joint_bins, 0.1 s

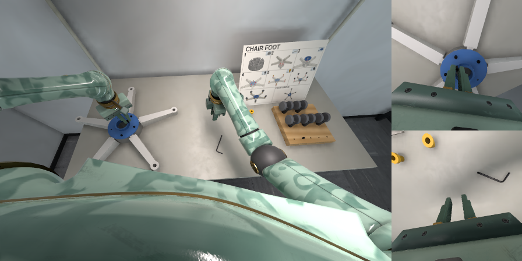R joints 40 -10 -34 73 63 -135 156, 480 -6 92, 1 1 -100, -93 -36 -1, 24. L joints 74 75 -97 112 96 -79 116, 369 385 109, 0 0 -100, -79 61 0, 8. Torso joints 380. Base. Camera 114 12 617, 45 9 -89, 19 -98 0

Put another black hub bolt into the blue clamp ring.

128 128 128 128 128 128 128 56 126 131 130 117 132 133 151 0 128 128 128 128
